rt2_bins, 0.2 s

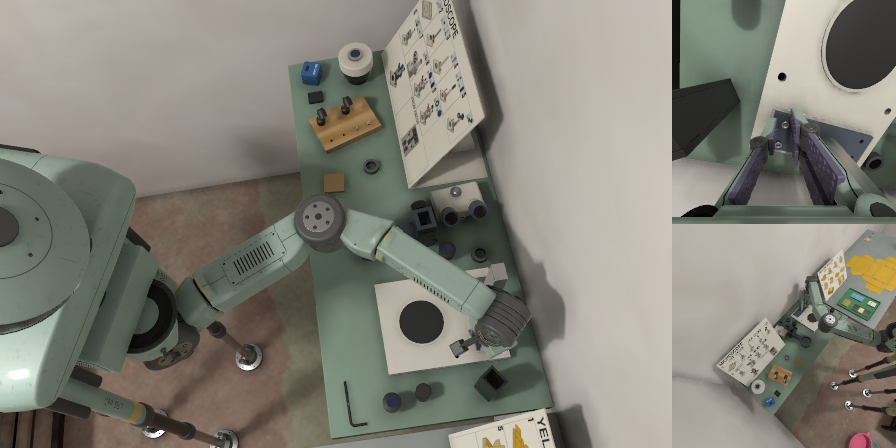R 822 143 50, -3 9 -100, -60 80 9, 16. Base. Camera 708 -187 1295, -18 39 -90, 97 21 -10

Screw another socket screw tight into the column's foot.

0 128 129 128 129 121 203 221 128 128 128
